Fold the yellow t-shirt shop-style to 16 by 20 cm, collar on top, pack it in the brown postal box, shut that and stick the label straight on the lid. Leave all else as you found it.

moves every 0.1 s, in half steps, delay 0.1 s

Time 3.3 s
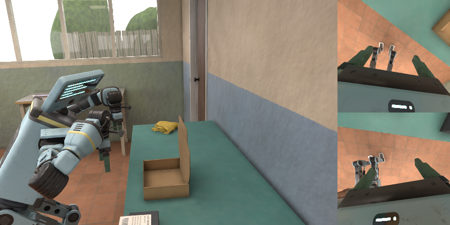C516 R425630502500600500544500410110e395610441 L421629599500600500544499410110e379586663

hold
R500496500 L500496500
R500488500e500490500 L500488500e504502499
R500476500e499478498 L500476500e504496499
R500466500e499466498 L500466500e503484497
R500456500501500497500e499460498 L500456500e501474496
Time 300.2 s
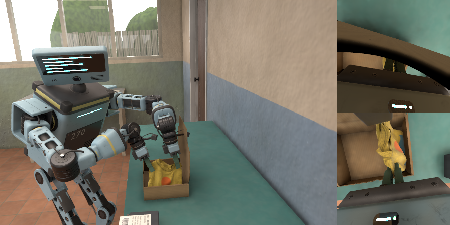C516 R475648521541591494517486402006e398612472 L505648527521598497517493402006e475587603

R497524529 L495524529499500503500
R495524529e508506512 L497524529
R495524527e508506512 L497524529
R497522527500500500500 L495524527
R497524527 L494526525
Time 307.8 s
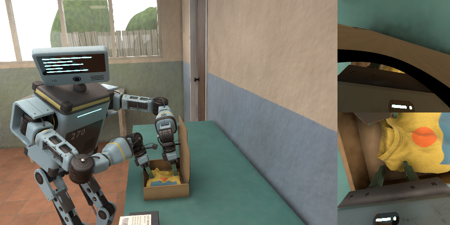C516 R471671550539592497517489402050e405625490 L501671555517599499517496402050e482597630

R498478501 L500492500
R493464498e506480492 L498486501
R489456493500500500495e504476486 L496482501
R482450491e500478481 L496478499
R476448487501500497496 L496478499
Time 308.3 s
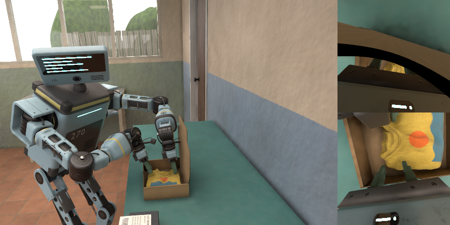C516 R469661549539592497518489402045e405621487 L501666555517599499518496402050e482595630

R472448480 L494480500
R470454475501500497497 L494478500
R472458468502500495500 L494476500
R475464458502500495500 L494476500500500500496
R478470450502500495500 L493478498
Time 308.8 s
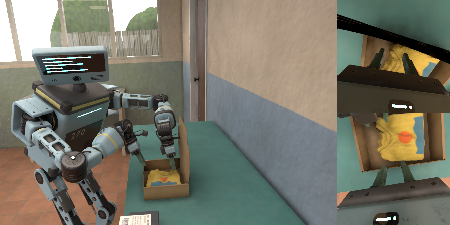C516 R462649542543590499517491402038e402618479 L499661555517599499517496402050e483593631

R483474446502500495496 L493478498501500502500
R485478446 L493478498
R487478443503500497500e458484453 L491476499499500503496
R487478445502500495500 L491478499
R485478446502498495496 L491480499
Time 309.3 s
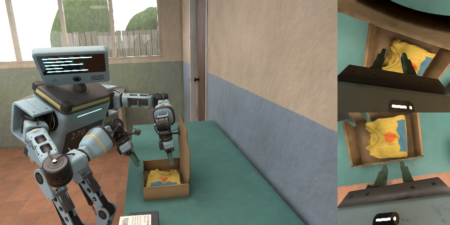C516 R457642527546589501517492402034e391615467 L497655555516599499517496402042e483590632

R488478449502498495500 L493480498501500502500
R489482455502500495500 L494482500
R492486465 L496486499
R493490475 L496490499500500500497
L497496499500500500497
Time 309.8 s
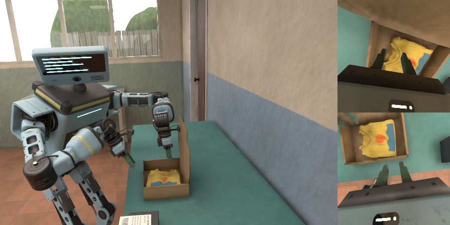C516 R454637515550587503517493402030e379612457 L495650555515599499517496402041e483587632

R499500496 L500500500
hold
R500500500
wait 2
L503506501501500502500
L503516503501502502496
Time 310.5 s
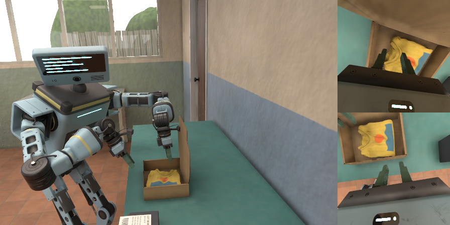C516 R454637514550587503517493402030e379612457 L496650555514599499517497402039e483587632

L506524504501504504500
L508530506503506503495
L510536505503506503500
L510542505501506504500
L508542506501506504500
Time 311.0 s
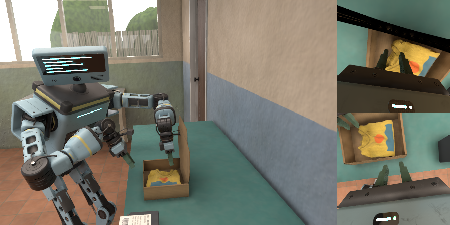C516 R454637514550587503517493402030e379612457 L498659556511599501513499401031e483592632

L506542506
L503540503
L500536500500500500497e498510494
L499528498
L500518500
